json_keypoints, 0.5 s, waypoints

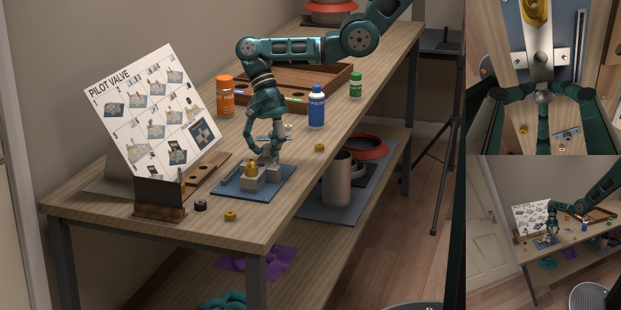R 473 -164 917, 0 0 -100, 19 -98 0, 33, tips 0 -24 153, 21 12 153, -22 12 153. Base. Camera 1138 1363 1636, -32 -86 -40, -93 36 -3
{"arm": {"points": [473.7, -164.4, 1037.1, 468.4, -138.5, 917.2, 478.5, -190.2, 917.1], "thumb": [0.0, -24.4, 152.9], "index": [21.2, 12.3, 152.7], "middle": [-21.6, 12.5, 152.6]}, "base": [0.0, 0.0, 0.000]}

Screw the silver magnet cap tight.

{"arm": {"points": [474.6, -165.1, 1036.6, 483.4, -150.6, 916.6, 464.5, -179.0, 916.7], "thumb": [0.0, -13.4, 148.3], "index": [7.5, 4.3, 145.6], "middle": [-7.9, 4.5, 145.7]}}
